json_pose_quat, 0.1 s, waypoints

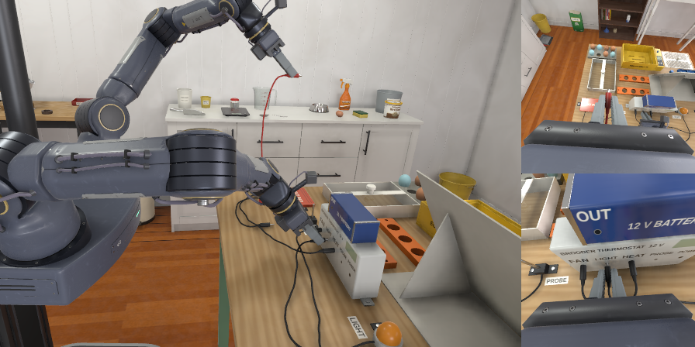R 621 12 53, 68 9 -73, 14 -99 0, 11. L 549 235 422, 69 10 -72, 14 -99 0, 11. Base. Camera 429 -759 524, 5 93 -37, 100 -3 6
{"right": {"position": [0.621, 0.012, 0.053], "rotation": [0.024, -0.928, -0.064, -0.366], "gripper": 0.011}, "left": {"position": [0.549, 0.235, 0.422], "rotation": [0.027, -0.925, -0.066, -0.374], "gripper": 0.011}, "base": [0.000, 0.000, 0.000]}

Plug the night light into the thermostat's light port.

{"right": {"position": [0.633, 0.012, 0.055], "rotation": [0.023, -0.927, -0.063, -0.368], "gripper": 0.000}, "left": {"rotation": [0.027, -0.926, -0.066, -0.372], "gripper": 0.000}}
